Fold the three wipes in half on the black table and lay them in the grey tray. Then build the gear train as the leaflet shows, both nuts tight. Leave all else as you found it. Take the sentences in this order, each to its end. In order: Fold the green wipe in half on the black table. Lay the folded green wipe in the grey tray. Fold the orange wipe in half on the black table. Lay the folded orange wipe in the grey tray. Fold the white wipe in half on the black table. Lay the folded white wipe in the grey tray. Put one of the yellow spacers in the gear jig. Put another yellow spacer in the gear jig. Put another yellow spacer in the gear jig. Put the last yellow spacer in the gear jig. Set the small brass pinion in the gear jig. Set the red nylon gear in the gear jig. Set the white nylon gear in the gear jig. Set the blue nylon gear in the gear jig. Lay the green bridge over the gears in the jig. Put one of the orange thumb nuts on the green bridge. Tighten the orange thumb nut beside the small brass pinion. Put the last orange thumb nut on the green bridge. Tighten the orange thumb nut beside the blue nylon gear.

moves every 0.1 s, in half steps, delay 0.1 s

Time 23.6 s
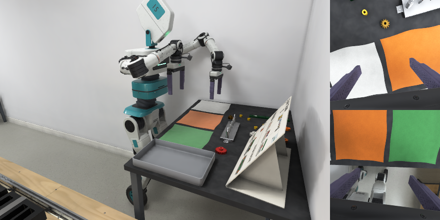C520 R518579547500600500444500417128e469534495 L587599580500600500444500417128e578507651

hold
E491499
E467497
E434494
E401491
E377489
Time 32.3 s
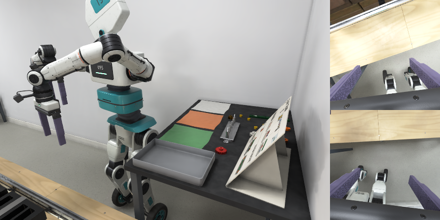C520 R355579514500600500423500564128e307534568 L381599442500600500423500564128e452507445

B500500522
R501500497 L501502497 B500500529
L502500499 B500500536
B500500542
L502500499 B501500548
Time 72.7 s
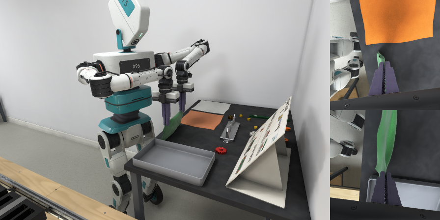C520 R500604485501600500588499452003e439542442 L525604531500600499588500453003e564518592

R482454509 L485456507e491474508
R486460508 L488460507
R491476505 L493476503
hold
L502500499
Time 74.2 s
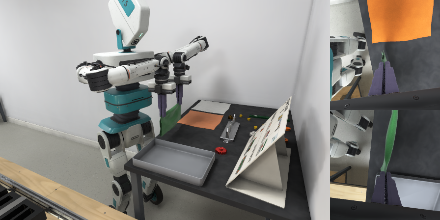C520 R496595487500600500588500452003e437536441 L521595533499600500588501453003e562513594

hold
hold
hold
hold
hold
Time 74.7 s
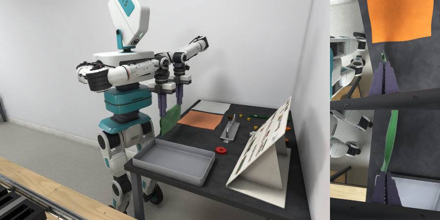C520 R496595487500600500588500453003e437536441 L521595533499600500588501453003e562513594

hold
hold
hold
hold
hold
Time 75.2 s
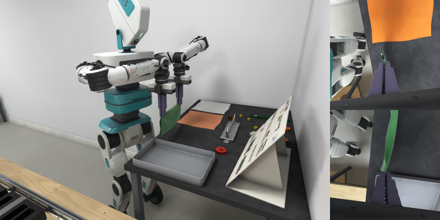C520 R496595487500600500588500452003e437536441 L521595533499600500588501453003e562513594

hold
hold
hold
hold
R502526499 L502528499
R506552498 L504552499
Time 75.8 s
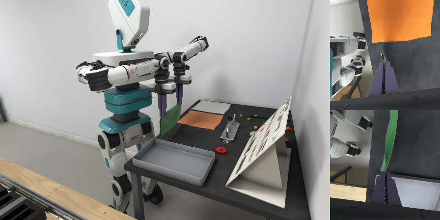C520 R497595487500600500588500452003e437536441 L521595533500600500588500453003e562513594

R511552494 L509552495
R517540492 L517538492
R522532490 L521530488
R527530486 L527530486
R530532483501500502500 L531534485500500500500
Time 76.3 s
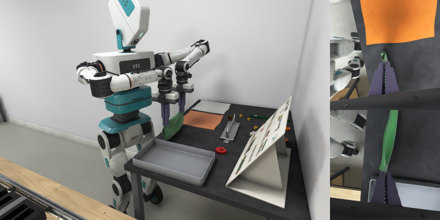C520 R501607485500600500588500452003e439542442 L525607531499600500588501453003e564518592

R530536483503500503500 L532536482503500503500
R532540482502500506500 L533538481503500507500
R535542482503500507500 L535542482505500509500e505518491
R536540481505500509500 L535540482505500509500
R533538481505500509500 L532536482503500507500
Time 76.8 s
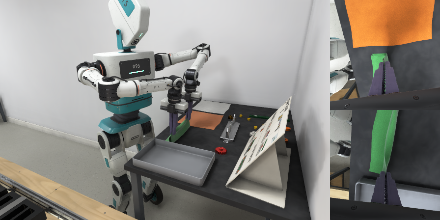C520 R509617480495600503588506453003e445547446 L534617526494600503588506453003e566524589

R530534483503500507500 L532534482503500507500
R529534485504500505500 L530534483503500507500
R529532485504500505500 L529532485502500506500
R529530485502500506500 L527530486501500504500
R526522487 L526522487501500504500
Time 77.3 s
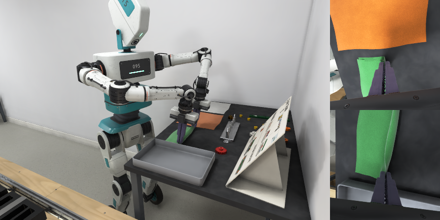C520 R518627475486599508587516453003e453553454 L543627521486599507587515453003e566530584

R522514490500500500506 L522516490501500502506
R520506489497500497500 L518508491500500497500
R518502491497500493517 L517502489497500493517
R517500492494500489500 L515500490494500489500
R514500492493500488526 L513498494493500488508
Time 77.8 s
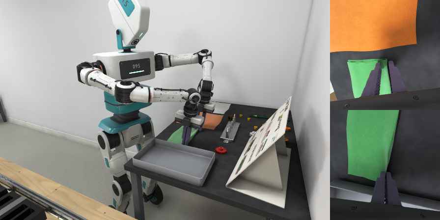C520 R523630472488599507587514453009e458554459 L548630518488599507587514453021e566532581

R511498494494500489500e489490486 L511498494494500489500
R509496495495500491507 L509498495495500491508
R509496495497500493500 L509496495497500493500
R507496497498500494500 L507494497496500495500
R504496499 L503496497497500497500
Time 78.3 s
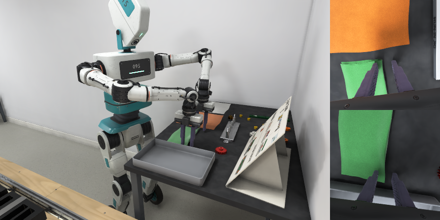C520 R526629471497600502588504453036e455552456 L551629517497600502588504453037e566531583

hold
hold
R494504502501500502494 L494502502503500503494
R491506505504500505500 L489506506502500506500e499496496
R491508505502500506500 L491508505502500506500e499496496
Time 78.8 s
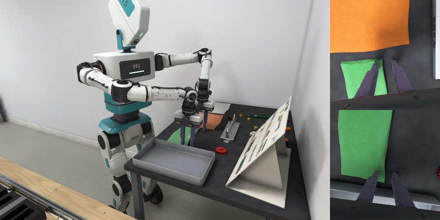C520 R526629471497600502588504453035e455552455 L550629517496600502588504453037e566531583

R495506504501500504500 L494506505503500503504e500504497
R497508503 L497508503
R498508501 L498508501
R500508500 L500508500
R500504500
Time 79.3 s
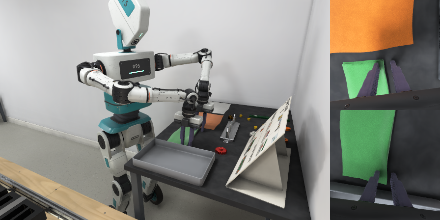C520 R525631472494600503588507453030e456554456 L549631518494600503588507453031e566531582

R500502500 L500502500
R499502498500500500492 L498502501500500500492
hold
R498500501 L498500501
hold
R500500500500500500493 L500502500500500500493
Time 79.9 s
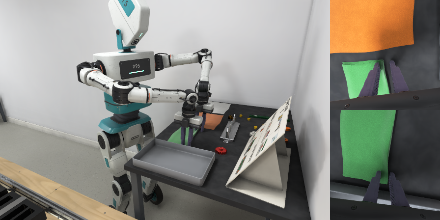C520 R524632472494600503588507453022e455554456 L549632518494600503588507453023e566531582

hold
R498502501500500500492 L498500501500500500493
R498502501500500500493
R497502500500500500504 L500502500
hold
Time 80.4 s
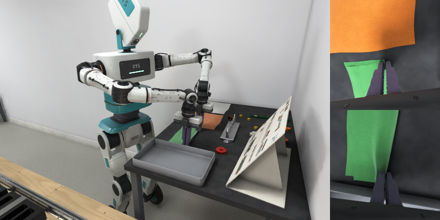C520 R524631472494600503588507453005e455554456 L549632518494600503588507453007e566531582

R500502500500502500495 L498500501500500500495
R500502500
hold
hold
hold
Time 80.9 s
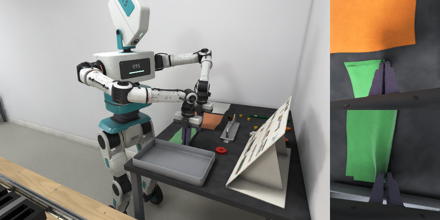C520 R524631472494600503588507452008e455554456 L548632518494600503588507453003e566531582

R497504500 L500502500
hold
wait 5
R490480503499500498500 L491478505499500498500
R482458509 L482456509497500497500
R480446511499500496500 L481444508497500497500
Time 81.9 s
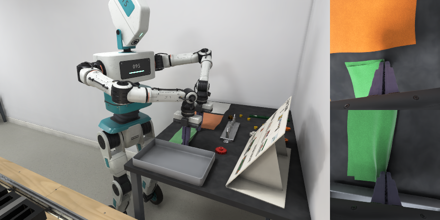C520 R523630473495600503588506452003e454553455 L548630519494600503588506453003e566531583

R480442511499500496500 L483442508499500496500
R481438508e481462479 L487438506499502496500
R479432506499502498500 L487432503e493464513
R477428506497506497500 L489428499499506498500e491462508
R474428503499508498500 L488428494499508498500
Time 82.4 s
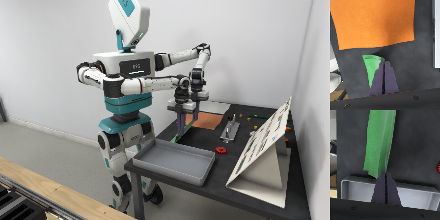C520 R518613475498600501588502452003e448544449 L543613521498600501588502452003e565523589

R474438500500510500500 L488438492500510497500
R475448497500512500500 L488450489500512497500
R475462494500512500500 L491462482500512500500
R472472491498514501500 L494470474498514501500
R472476487497518503500 L498476463496520501500
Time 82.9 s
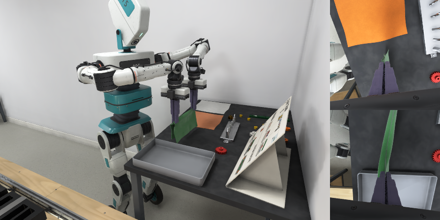C520 R511597475500600500582500443003e442537444 L540597518500600500583500444003e563516588

R469478481497522503500 L501480453493522503500
R465480479497526503500 L501482448493524503500
R466482476496528501500 L502482439490528503500
R466484474496530501500 L502484432488530502500
R465486472494530502500 L502486429487530503500e494500461
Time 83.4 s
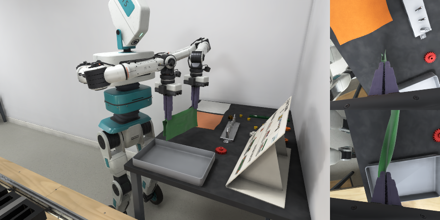C520 R502592470499600497568498427003e435533440 L540592505497600494568498427003e562515580

R466488471494532502500 L502488426487532503500
R469492471494532502500 L501490428486532501500
R470494473494530502500 L498494427486530501500
R471496474494530502500 L495496427487530500500
R474498475493530501500 L492500429486530499500
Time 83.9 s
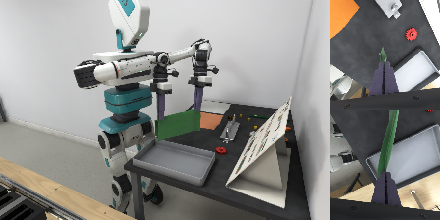C520 R493589463496600492544495410003e428531437 L540589485491598485544490411003e561517569

R477500475493530501500 L491500428483528498500
R477500478493532501500e481490495 L490500424483530498500
R477500478490532500500e480474498 L486500419485532497500
R477500475490532500500e477472498 L483500416483532498500
R478500476492534499500e480480498 L483500416482532497500
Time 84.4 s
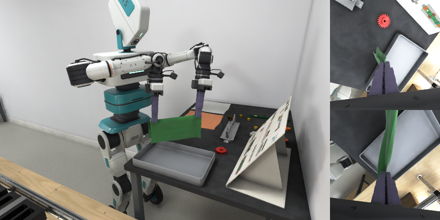C520 R487588457493599488519489402003e422528436 L537589467487596476520479404003e557522555

R480502478492534499500 L482502414481530495500
R481502477490532498500 L481502415481530495500
R481502477490530498500 L480500418481528495500
R481502477490528498500 L480500424482526494500
R484502477490526498500 L479502430482524494500
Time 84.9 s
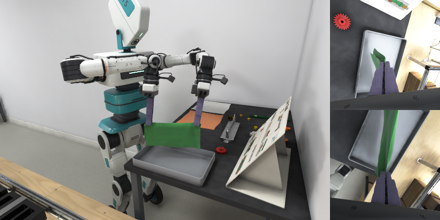C520 R481589449490598481485479403003e418525435 L532589442480591465488462408003e548529540

R485502479493524498500 L477502436483520495500
R488504479493520498500 L476506442486518496500
R488508479493518498500 L477508446488516494500
R488514482493516498500 L478512451488514494500
R489518483493514498500 L481516454486512496500
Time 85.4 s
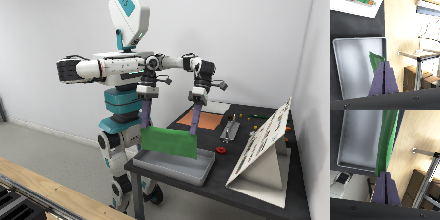C520 R477590444487596476466473410003e415526435 L526590426476588458471452417003e536535528

R491520482494514499500 L482520458487512497500
R492520483494512499500 L483520463490510498500
R495512491 L488514479
hold
L502498499499500498500
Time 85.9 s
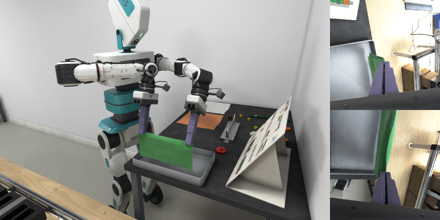C520 R475595439485595473455469416003e413528434 L520595415473584453461446426003e524539521

R500500500
hold
R500500500500502500500 L500500500
hold
hold
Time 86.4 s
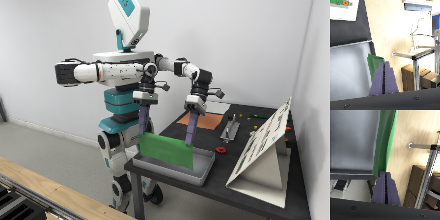C520 R475595439485595473455469416003e413528434 L520595415474584452460446426003e524539521

hold
hold
hold
hold
hold
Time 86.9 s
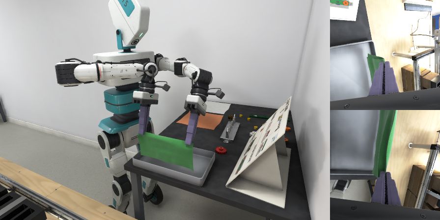C520 R475595439485595473455469416003e413528434 L520595415474584452460446426003e524539521

hold
hold
hold
hold
hold
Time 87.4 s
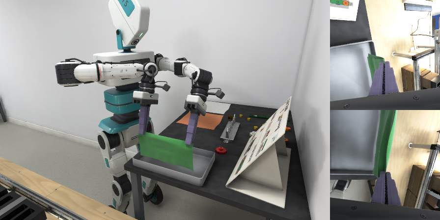C520 R475595439485595473455469416003e413528434 L520595415474584452460446426003e524539521

hold
hold
hold
hold
hold
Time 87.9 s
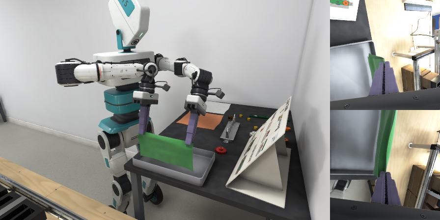C520 R475595439485595473455469416003e413528434 L520595415474584452460446426003e524539521

hold
hold
hold
R500504500 L500504500
R501526502e499504498 L501524502498500501500
R501546504 L503546503497500503500
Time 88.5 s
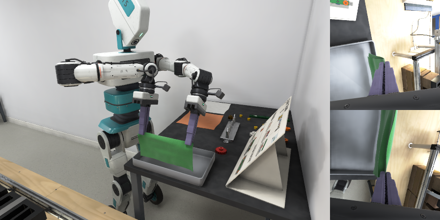C520 R475595439485595473455469416003e413528434 L520595415474584452460446426003e524539521

R505548509 L506550508498500501500
R508540514502500499500 L508540514503500497500
R509532521 L511532520505500496500
R512530524503500497500 L512530524507500497500
R514534527 L515534529507500497500
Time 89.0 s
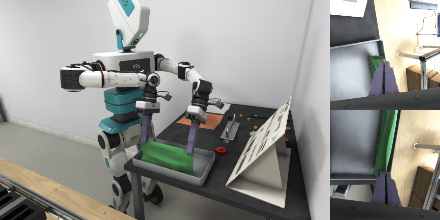C520 R476606442486595473454470416003e416533434 L522606418475584453460446426003e529545524

R515538529504500499500 L517538530509500495500
R518540532506500498500 L518540532509500495500
R518540535505500496500 L518540535509502495500
R518538535505500496500 L518538535509500495500
R516536533 L516536533507500497500
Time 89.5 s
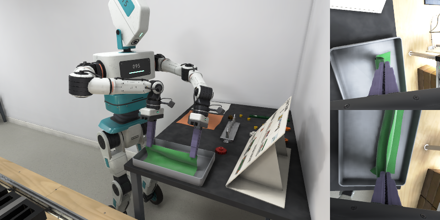C520 R481616451487596477454474415003e422539435 L526616426478589460458454422003e535548528

R515532529503500497500 L515532529507500497500
R516530526503500497500e518510506 L514530527507500497500
R512526524503500497500 L513526526507500497500
R512524524503500497500 L512524524505500496500
R510522522504500499500 L512522521505500496500
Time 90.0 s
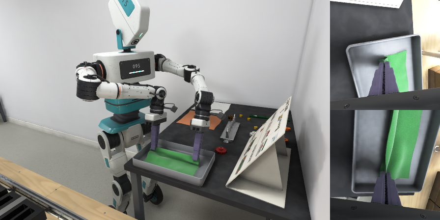C520 R485625459490597480454477414003e428543437 L531626434482592466457461419003e539550531

R509520518 L509520518506500498500
R506512511502500499500 L506512511
hold
hold
R500502500
